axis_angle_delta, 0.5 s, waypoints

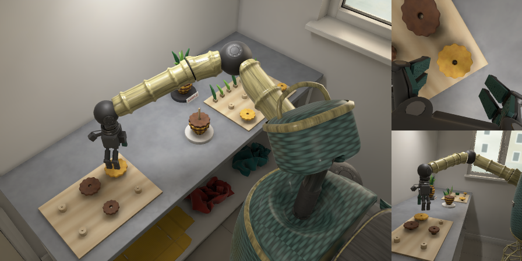R 756 129 879, -2 1 -100, 67 -74 -2, 105. Base. Camera -132 499 1997, 51 -45 -73, -66 -75 -1

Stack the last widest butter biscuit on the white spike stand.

position: 0.4 1.8 -1.3; rotation: 0.61 -0.78 -0.11 0.5
base: 0.0 0.0 0.0
